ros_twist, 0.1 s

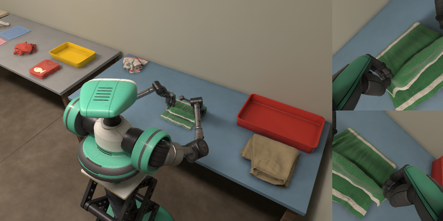R 629 -106 74, -12 6 -99, 99 10 -11, 0, tips 14 45 122, 22 57 126, 1 52 125, -12 47 122, -27 49 109. L 628 90 73, -12 -5 -99, -98 14 11, 0, tips 14 -50 120, 24 -57 126, 4 -60 127, -13 -50 122, -27 -52 109. Base. Camera -497 -650 1296, 60 41 -68, 55 -84 -3

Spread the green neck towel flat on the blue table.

right_twist: {linear: {x: 0.052, y: 0.003, z: 0.077}, angular: {x: 0.05, y: -0.30, z: 0.00}}
right_gripper: {position: 0.000}
right_thumb: {thumb_x: 0.000, thumb_y: 0.000, thumb_z: 0.000}
right_index: {index_x: 0.000, index_y: 0.000, index_z: 0.000}
right_middle: {middle_x: 0.000, middle_y: 0.000, middle_z: 0.000}
right_ring: {ring_x: 0.000, ring_y: 0.000, ring_z: 0.000}
right_little: {little_x: 0.000, little_y: 0.000, little_z: 0.000}
left_twist: {linear: {x: 0.056, y: 0.000, z: 0.082}, angular: {x: -0.08, y: -0.30, z: 0.00}}
left_gripper: {position: 0.000}
left_thumb: {thumb_x: 0.000, thumb_y: 0.000, thumb_z: 0.000}
left_index: {index_x: 0.000, index_y: 0.000, index_z: 0.000}
left_middle: {middle_x: 0.000, middle_y: 0.000, middle_z: 0.000}
left_ring: {ring_x: 0.000, ring_y: 0.000, ring_z: 0.000}
left_little: {little_x: 0.000, little_y: 0.000, little_z: 0.000}
cmd_vel: {linear: {x: 0.000, y: 0.000}, angular: {z: 0.00}}
